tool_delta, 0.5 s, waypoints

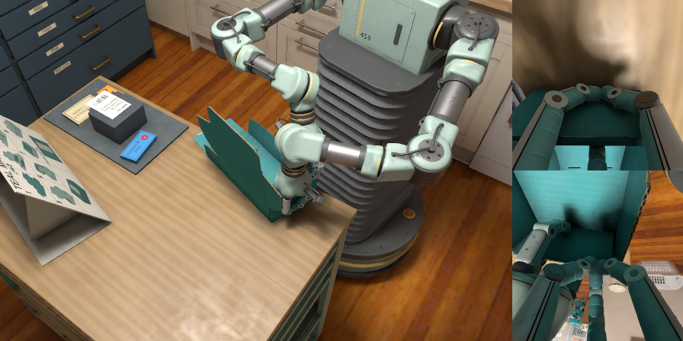R 123 945 769, 12 91 -39, 98 -3 21, 0, tips 0 -9 147, 2 1 143, -10 3 144. L 79 1006 716, 0 100 -1, -35 -1 -94, 7, tips 0 12 145, 7 1 142, -14 -9 147. Base. Camera 1031, -1 77 64, 100 1 0

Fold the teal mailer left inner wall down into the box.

R509498518500504501501t500507497i490495495m516499494 L500501506498505501493t500498500i498500499m502501499 B500500500
